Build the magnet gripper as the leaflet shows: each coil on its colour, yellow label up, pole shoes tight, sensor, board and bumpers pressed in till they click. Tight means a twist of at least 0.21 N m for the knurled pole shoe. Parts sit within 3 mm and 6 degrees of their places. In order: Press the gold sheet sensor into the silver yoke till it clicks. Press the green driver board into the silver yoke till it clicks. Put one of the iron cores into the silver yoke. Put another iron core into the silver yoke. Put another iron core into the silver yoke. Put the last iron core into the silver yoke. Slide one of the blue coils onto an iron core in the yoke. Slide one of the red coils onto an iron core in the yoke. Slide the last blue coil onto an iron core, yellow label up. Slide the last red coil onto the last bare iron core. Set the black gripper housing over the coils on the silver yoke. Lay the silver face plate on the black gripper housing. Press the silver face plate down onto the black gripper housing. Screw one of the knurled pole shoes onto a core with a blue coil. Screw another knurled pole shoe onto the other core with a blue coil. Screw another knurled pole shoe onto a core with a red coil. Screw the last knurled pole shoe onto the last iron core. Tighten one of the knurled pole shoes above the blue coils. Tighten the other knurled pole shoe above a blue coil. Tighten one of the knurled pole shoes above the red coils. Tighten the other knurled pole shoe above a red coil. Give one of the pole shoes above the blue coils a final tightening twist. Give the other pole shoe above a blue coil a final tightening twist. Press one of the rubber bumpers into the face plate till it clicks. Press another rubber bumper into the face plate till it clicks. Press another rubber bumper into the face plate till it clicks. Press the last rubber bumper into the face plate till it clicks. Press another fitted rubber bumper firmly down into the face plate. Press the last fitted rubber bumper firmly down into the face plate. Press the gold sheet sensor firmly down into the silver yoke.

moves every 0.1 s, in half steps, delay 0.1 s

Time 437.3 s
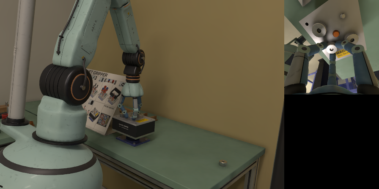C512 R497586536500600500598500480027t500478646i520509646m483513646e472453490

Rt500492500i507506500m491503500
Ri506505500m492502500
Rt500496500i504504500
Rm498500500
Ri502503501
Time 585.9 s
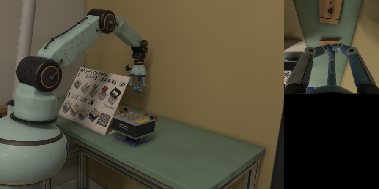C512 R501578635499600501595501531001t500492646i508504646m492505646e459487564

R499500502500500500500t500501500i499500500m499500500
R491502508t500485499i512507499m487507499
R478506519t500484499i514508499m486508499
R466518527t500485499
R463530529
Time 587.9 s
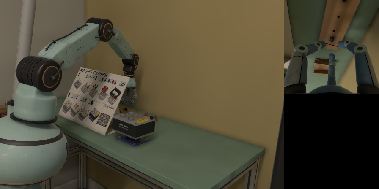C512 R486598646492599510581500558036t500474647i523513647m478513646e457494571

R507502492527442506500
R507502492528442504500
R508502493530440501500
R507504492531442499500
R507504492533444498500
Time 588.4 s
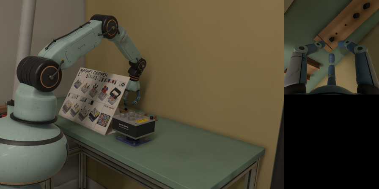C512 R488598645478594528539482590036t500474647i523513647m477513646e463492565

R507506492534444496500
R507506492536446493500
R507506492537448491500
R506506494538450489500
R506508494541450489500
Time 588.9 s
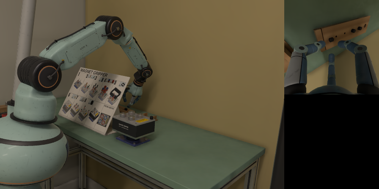C512 R489599643465583543491451587037t500474647i523513647m477513646e469495562

R506510494542452487500
R505516496537460487500
R503518495532468488500
R502512497518480492500
R501504498506494497500
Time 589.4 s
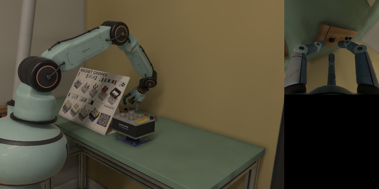C512 R490602642455571554457429556037t500474647i523513647m477513646e475500560

hold
hold
Rt500507501i497498500m503498500
Rt500509499
Rt500517493
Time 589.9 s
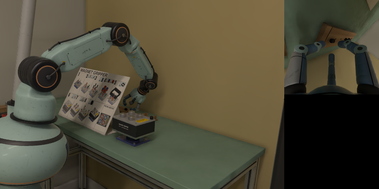C512 R490602642455570555456429555033t500477647i522513647m478512646e475500560

Rt500517491
Rt500517490
Rt500515489
Rt500514488
Rt500512489
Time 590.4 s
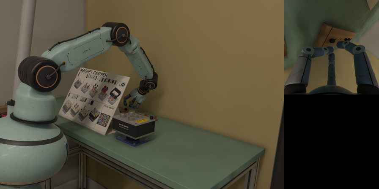C512 R490602642455570555456429555015t500501634i520512647m480511646e475500560

Rt500510491
Rt500509493
Rt500509490
Rt500510490
R500502500t500508492
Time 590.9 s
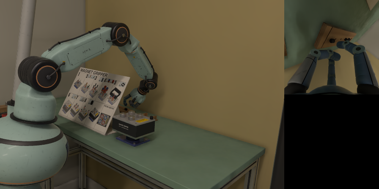C512 R490602642455570555456429555025t500516621i520512647m480511646e475500560

R496508502t500507492
R493512505
R493514505
R492516507t500501497
R488520514
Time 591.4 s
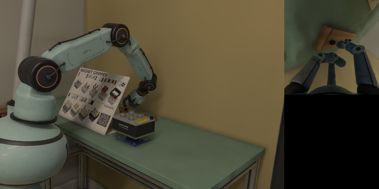C512 R489605643455571555455429555032t500526609i520512647m480511646e475501561

R484520521t500501497
R489512515t500501497
R495504504
Rt500500497
R500500500t500500497
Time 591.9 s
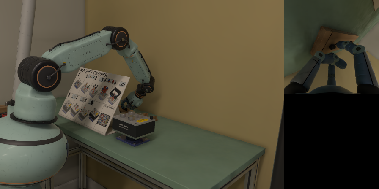C512 R486608646455570555456429555033t500527605i520512647m480511646e474504564

Rt500500497
R502504501t500501497
R502506501t500501499
R500506500
R500506500t500500501
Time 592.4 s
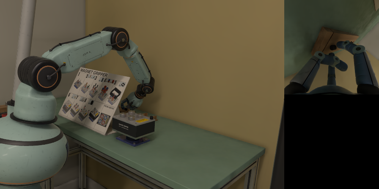C512 R486609647455570555456429555033t500528601i520512647m480511646e474505564

R500506500t500500501
R500504500
R500504500
R500504500
R500504500
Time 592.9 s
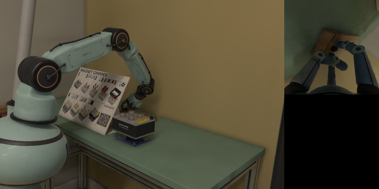C512 R486611647455570555456429555033t500528602i520512647m480511646e474506564

hold
hold
hold
Ri496498501m504498501
Ri493496498m506497498
Ri493495497m507496498
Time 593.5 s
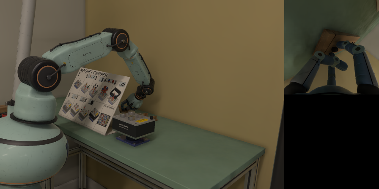C512 R486611647455570555456429555032t500528602i519511647m481511647e474506564

Ri493495496m508495496
Ri496496498m506496498
Rm506496497
Rm506496497
Rm506496497
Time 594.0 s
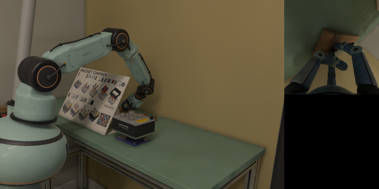C512 R486611647455570555456429555023t500528602i514508645m487507645e474506564

hold
Rt500500499
Rm505497498
hold
R501500498
R500492500
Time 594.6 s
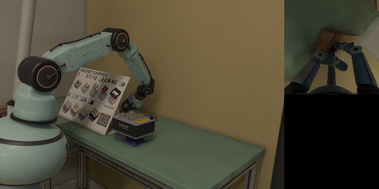C512 R486611647455570555456429555023t500528601i515508645m488506644e474506564

R500484500
R498478499t500499498
R500476500t500499499m505498498
R500476500t500499499
R500478500t500500499
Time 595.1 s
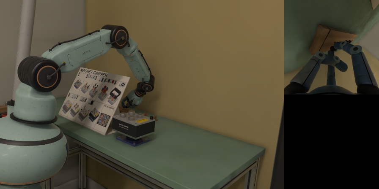C512 R486605646455571555456429555021t500527600i515506646m489504644e473502563

R500486500
R500496500500498500500t500501500
hold
hold
R495498504490516510500
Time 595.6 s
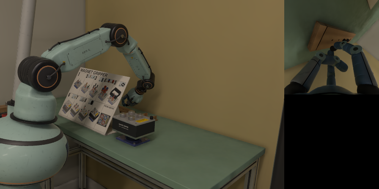C512 R486603646455571555455429554021t500528600i515506646m489504644e473501562

R491494508480534523500
R491494508474542529500
R494498506472544533500
R495498504472546533500
R495500504472546533500
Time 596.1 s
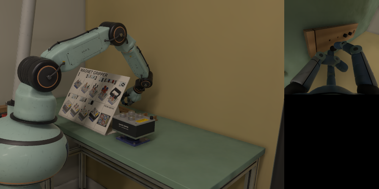C512 R484603648457572554499439579021t500528600i515506646m489503644e471499563

R495500504473546535500
R496500502474546534500
R498498503472546533500
R498498503472546533500
R496500502474548534500
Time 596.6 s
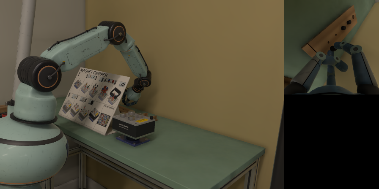C512 R483602649458573554546466582021t500528600i515506646m489503644e470499564

R496500502474548534500
R496500502474548534500
R496500502474546534500
R496500502474546534500
R496500502474548534500
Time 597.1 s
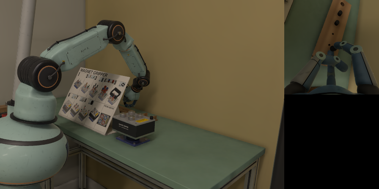C512 R482602650459574554585509552021t500528600i515506646m489503644e469498564

R496500502475548532500
R496500502475548532500
R496500502476548535500
R498498503476550535500
R498498503476550535500
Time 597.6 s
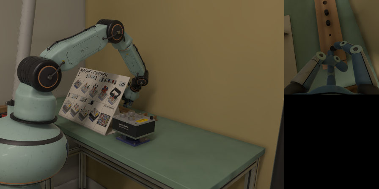C512 R481602651461574555590544504021t500528600i515506646m489503644e468497564

R495498504477548533500
R495500504477548533500
R495502504477546533500
R492506507480540528500
R490508510484532521500
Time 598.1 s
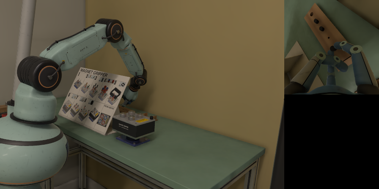C512 R480603652463575555565563457021t500528600i515506646m489503644e467497565

R492506507491518511500
hold
hold
hold
R500504500503500499500
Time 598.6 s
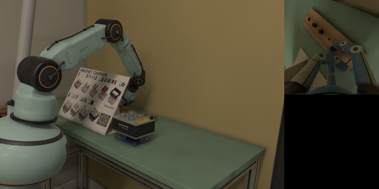C512 R479603653464575555558564450021t500528600i515506646m489503644e466497566

R501506498
R501506498503500499500
R498506499
R498506499
R499506502
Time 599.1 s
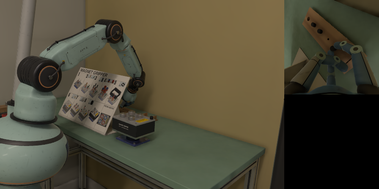C512 R479605652464575556558565451021t500528600i515506646m489503644e467497566

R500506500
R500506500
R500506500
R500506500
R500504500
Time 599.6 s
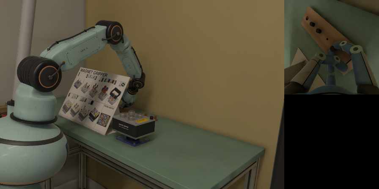C512 R479607653464574556558565451021t500528600i515506646m489503644e467498566

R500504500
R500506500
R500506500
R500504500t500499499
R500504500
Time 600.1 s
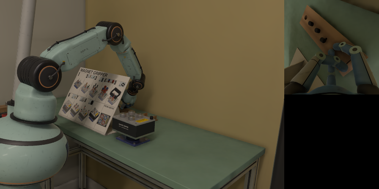C512 R479608653464574556558565451016t500528600i511506644m493503642e467500567

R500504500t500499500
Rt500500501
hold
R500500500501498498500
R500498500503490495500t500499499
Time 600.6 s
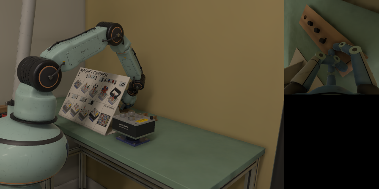C512 R479609653464574556559565452016t500528600i511506644m493503642e467500567

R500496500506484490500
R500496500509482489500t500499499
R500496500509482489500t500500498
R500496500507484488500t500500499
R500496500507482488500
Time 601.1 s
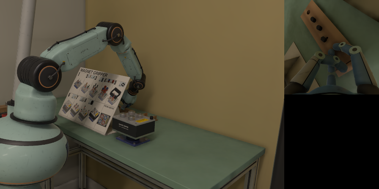C512 R479607652463574556572561466015t500527598i511506644m493503642e468500566

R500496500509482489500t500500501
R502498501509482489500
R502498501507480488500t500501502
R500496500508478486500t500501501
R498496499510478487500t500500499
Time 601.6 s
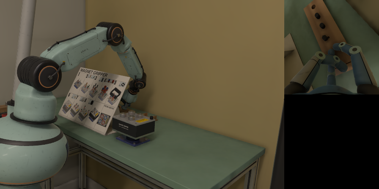C512 R479607653461575554583554486015t500527600i511506644m493503642e468500567

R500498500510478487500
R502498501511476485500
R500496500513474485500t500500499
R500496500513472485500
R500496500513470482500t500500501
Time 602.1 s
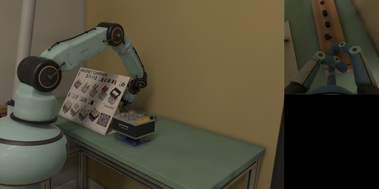C512 R479606653459574553590542512015t500527597i511506644m493503642e468501566

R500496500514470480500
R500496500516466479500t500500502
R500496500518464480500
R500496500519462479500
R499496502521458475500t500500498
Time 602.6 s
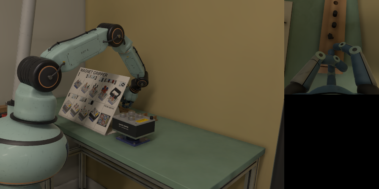C512 R479604653456574551586519547015t500527600i511506644m493503642e468501567

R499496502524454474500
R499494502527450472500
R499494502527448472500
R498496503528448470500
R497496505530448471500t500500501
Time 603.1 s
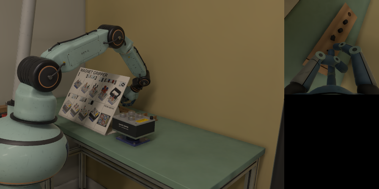C512 R478603653452573548555483581015t500527597i511506644m493503642e469503567

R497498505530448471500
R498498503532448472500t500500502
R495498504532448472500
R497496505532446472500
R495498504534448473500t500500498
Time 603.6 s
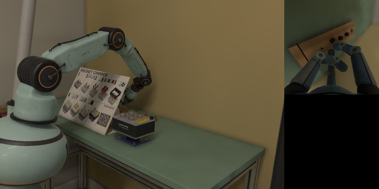C512 R477602654448572545503449586015t500527600i511506644m493503642e469506568

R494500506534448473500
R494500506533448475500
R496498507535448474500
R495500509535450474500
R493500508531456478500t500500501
